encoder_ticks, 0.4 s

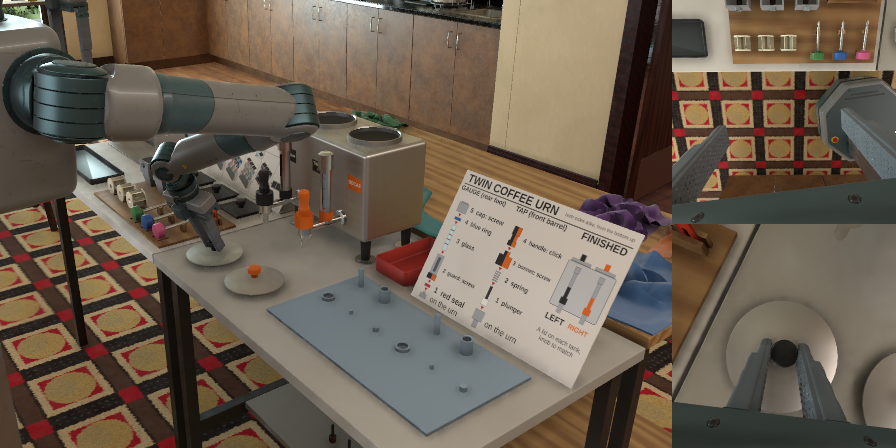R joints 80 6 -120 112 -138 75 -64, 506 51 38, 42 5 -91, 12 -99 0, 29. L joints 125 80 -99 119 -72 109 -138, 420 473 431, 0 0 -100, 0 -100 0, 128. Torso joints 759. Base. Camera -402 -1267 790, 65 64 -41, 71 -71 1
2958,2112,680,3322,480,2901,1315,29,3469,2958,926,3401,1232,3292,474,128,759,0,0,2048

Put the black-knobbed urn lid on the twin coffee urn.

3002,2120,710,3366,527,2924,1313,0,3469,2958,926,3401,1232,3292,475,128,759,0,0,2048
